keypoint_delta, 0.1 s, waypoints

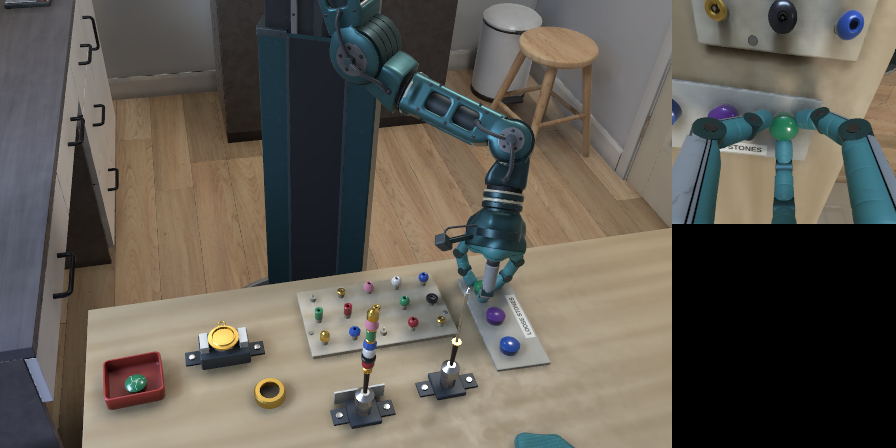R 267 814 789, 0 100 0, 19 0 98, 26, tips 0 -22 152, 18 11 152, -18 11 152. Base. Camera 835, 2 66 75, 100 -3 0

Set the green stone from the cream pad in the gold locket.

R500501500502500515496500484t500507497i490494495m511494495 B501500500
